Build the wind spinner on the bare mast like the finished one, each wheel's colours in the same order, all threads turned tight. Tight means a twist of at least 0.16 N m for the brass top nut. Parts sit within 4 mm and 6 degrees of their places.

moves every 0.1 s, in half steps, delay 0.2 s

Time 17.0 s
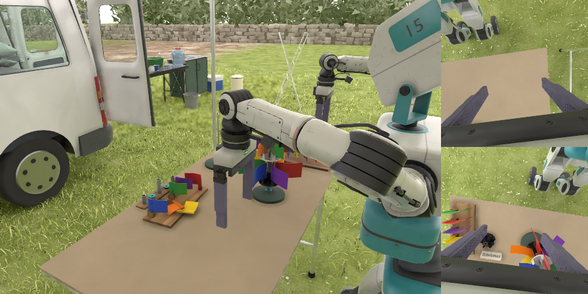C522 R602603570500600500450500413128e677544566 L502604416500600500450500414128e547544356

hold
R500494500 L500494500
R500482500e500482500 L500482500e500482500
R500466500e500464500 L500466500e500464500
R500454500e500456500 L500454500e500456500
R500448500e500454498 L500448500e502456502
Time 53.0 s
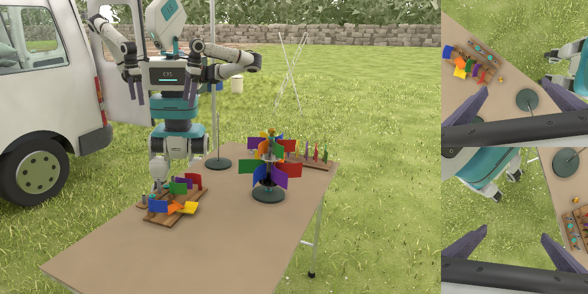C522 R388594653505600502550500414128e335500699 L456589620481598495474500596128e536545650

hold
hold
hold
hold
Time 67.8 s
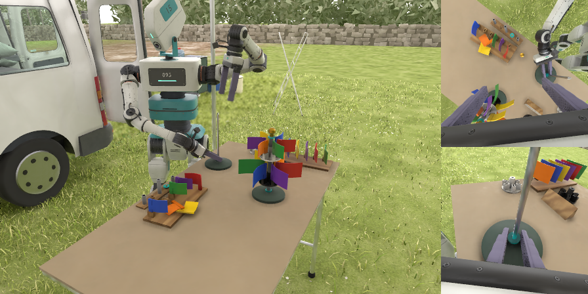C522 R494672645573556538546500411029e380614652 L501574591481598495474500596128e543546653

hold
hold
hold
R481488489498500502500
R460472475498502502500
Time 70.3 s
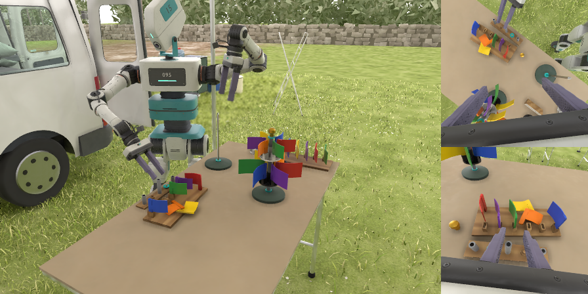C522 R424654555559569458440502420042e341589643 L501574591481598495474500596128e543545653

R456534443500524504500
R476542470500512502500
R491530489
R498510496498502500500
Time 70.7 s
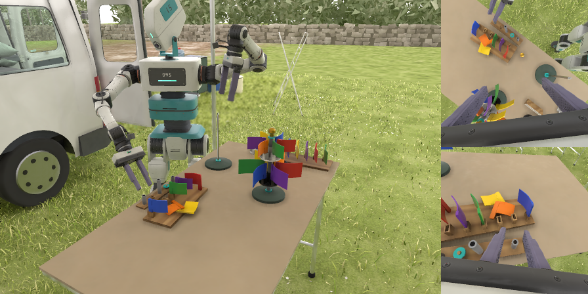C522 R414661542549571449427501432042e349592642 L501574591481598495474500596128e543545653

hold
hold
R502516502500500502489
R502532500
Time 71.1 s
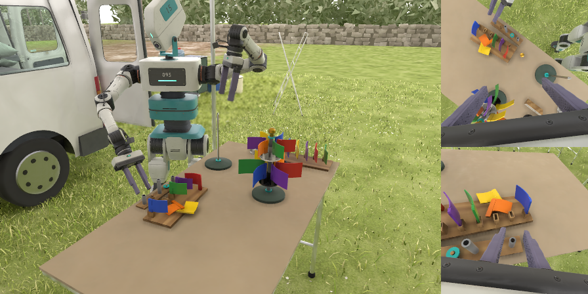C522 R413662542548570448426500432042e350593642 L501574591481598495474500596128e543545653

R502544500
R500546500
R500544502
R500534500
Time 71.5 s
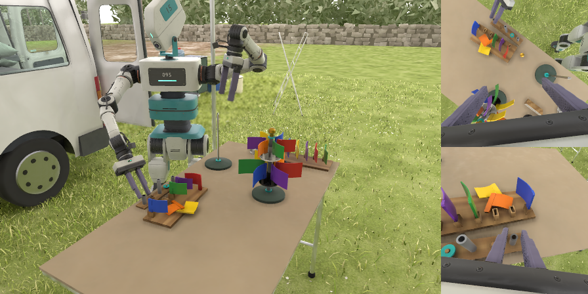C522 R414670542548571448427500432031e353596642 L501574591481598495474500596128e543545653

R500518500
R502506500
hold
R500500500
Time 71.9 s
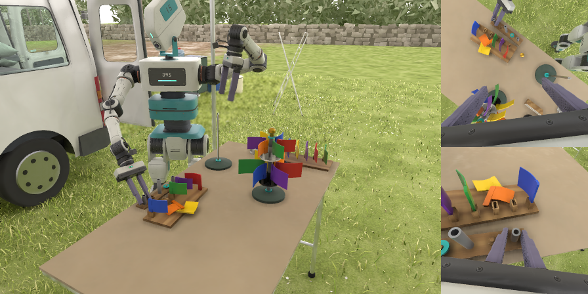C522 R414676542548571448426500432031e358601643 L501574591481598495474500596128e543545653

R500500500500500500469
hold
hold
hold
hold
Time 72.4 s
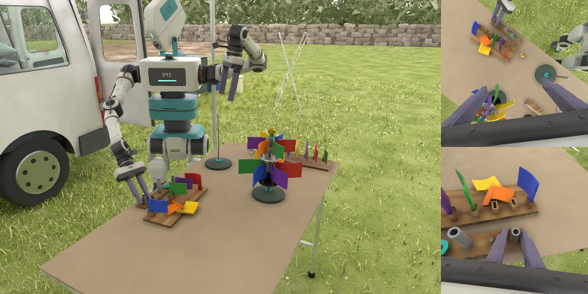C522 R414676542548571448426500432020e359601643 L501574591481598495474500596128e543545653

hold
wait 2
R500472500
R502444502
R511422515500494500500
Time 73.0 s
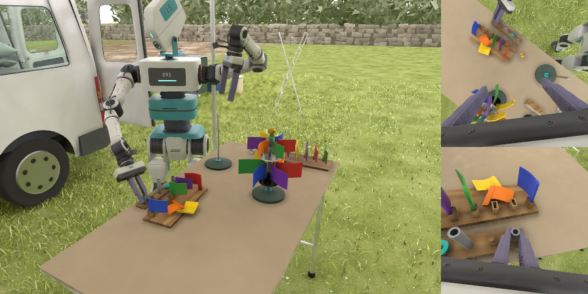C522 R414675542548571448426500432016e359601643 L501574591481598495474500596128e543545653

R528414534500488500500
R542416551502484500500
R550426563502482500500
R555434568502480500500
